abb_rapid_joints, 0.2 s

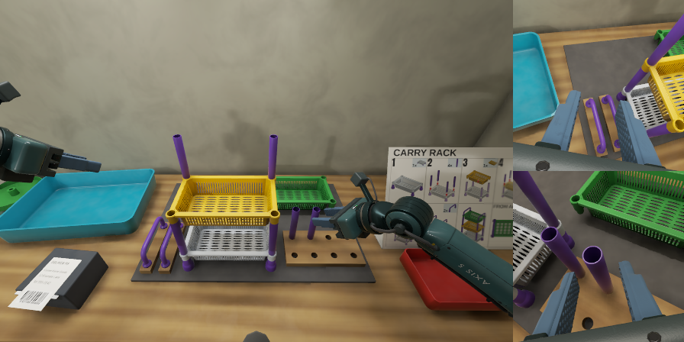R joints 26 51 -36 114 -125 51 2, 510 -177 915, 59 48 -65, 64 -77 0, 42. L joints 60 89 -47 119 -89 55 7, 476 343 1108, 67 -31 -68, -42 -91 0, 37. Torso joints 409. Base. Head 0 36. Camera 116 0 1353, 81 0 -59, 0 -100 0
T_ROB_R: MoveAbsJ [25.9,50.9,-35.9,113.8,-125.3,50.7,2.3], vmax, fine, tool0;
T_ROB_R: g_MoveTo 41.7;
T_ROB_L: MoveAbsJ [60.0,88.8,-46.8,119.1,-89.5,54.8,7.1], vmax, fine, tool0;
T_ROB_L: g_MoveTo 36.7;
Set_torso [409.1];
Set_base [0.0,0.0,0.0];
Set_head [0.0,36.2];

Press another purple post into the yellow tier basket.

T_ROB_R: MoveAbsJ [26.8,47.8,-37.4,110.7,-127.1,50.3,1.4], vmax, fine, tool0;
Set_base [-0.1,-0.1,0.0];
Set_head [0.1,36.2];
